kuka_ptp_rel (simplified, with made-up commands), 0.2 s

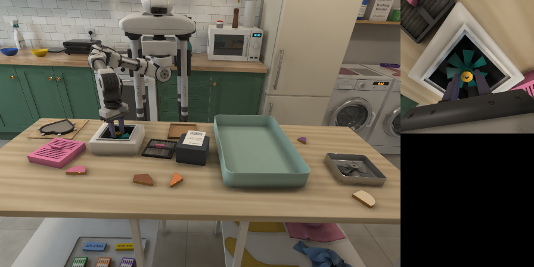R joints 68 111 -96 91 -69 84 154, 746 -199 61, 0 0 -100, 73 -68 0, 34. Torso joints 553. Base. Camera 1665 -6 567, -85 16 -50, 16 99 3

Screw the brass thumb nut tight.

PTP_REL {A1 0.25, A2 -1.80, A3 1.91, A4 0.13, A5 -1.98, A6 1.64, A7 -22.63}
